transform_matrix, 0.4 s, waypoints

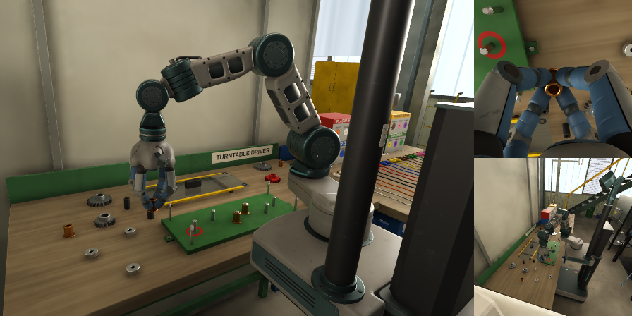R 364 342 113, 1 2 -100, 79 61 2, 14, tips 0 -16 157, 17 0 157, 0 17 157, -16 0 157. Base. Camera -292 566 443, 77 -56 -30, -57 -82 6
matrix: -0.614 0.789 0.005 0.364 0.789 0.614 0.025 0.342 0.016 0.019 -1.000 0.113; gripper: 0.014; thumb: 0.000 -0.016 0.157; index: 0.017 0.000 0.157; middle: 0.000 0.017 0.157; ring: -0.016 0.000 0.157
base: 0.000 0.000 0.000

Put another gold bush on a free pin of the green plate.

matrix: -0.571 0.821 -0.006 0.328 0.821 0.571 0.018 0.242 0.018 0.006 -1.000 0.116; gripper: 0.000; thumb: 0.000 -0.005 0.152; index: 0.000 0.000 0.148; middle: 0.001 -0.002 0.147; ring: 0.000 0.000 0.148
